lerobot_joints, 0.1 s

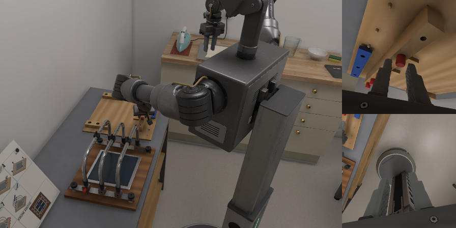R joints 146 46 -113 138 -74 39 21, 351 -290 488, 0 0 -100, -36 -93 0, 32. L joints 74 -6 -124 64 -25 -20 -61, 598 -99 65, 43 -37 -82, 65 76 0, 24. Torso joints 922. Base. Camera -306 913 1054, 47 -67 -58, -79 -61 7
{"right_j1.pos": 146.3, "right_j2.pos": 46.1, "right_j3.pos": -113.1, "right_j4.pos": 138.4, "right_j5.pos": -74.2, "right_j6.pos": 39.2, "right_j7.pos": 20.9, "right_grip.pos": 29, "left_j1.pos": 74.2, "left_j2.pos": -6.5, "left_j3.pos": -124.1, "left_j4.pos": 64.5, "left_j5.pos": -24.5, "left_j6.pos": -20.1, "left_j7.pos": -60.6, "left_grip.pos": 22, "t1.pos": 921.7, "forward.pos": 0.0, "left.pos": 0.0, "turn_left.pos": 0.0}

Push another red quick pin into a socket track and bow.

{"right_j1.pos": 146.3, "right_j2.pos": 46.1, "right_j3.pos": -113.0, "right_j4.pos": 138.5, "right_j5.pos": -74.2, "right_j6.pos": 39.2, "right_j7.pos": 21.0, "right_grip.pos": 29, "left_j1.pos": 73.5, "left_j2.pos": -6.5, "left_j3.pos": -124.5, "left_j4.pos": 63.8, "left_j5.pos": -23.9, "left_j6.pos": -20.0, "left_j7.pos": -61.1, "left_grip.pos": 22, "t1.pos": 921.8, "forward.pos": 0.0, "left.pos": 0.0, "turn_left.pos": 0.0}
